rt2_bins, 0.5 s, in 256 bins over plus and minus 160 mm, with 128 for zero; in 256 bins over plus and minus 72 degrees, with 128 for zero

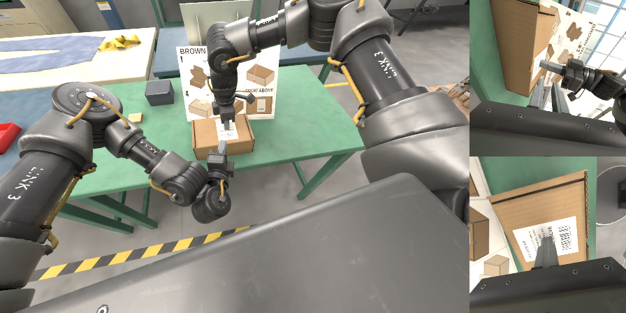R 549 -132 96, 1 0 -100, -99 13 -1, 0. L 429 -86 136, 90 -39 -18, 19 -3 98, 16. Base. Camera 115 -22 558, 52 -17 -83, -31 -95 0

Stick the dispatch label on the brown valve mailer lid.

0 106 131 138 128 128 128 255 128 128 128 128 128 128 218 128 128 128
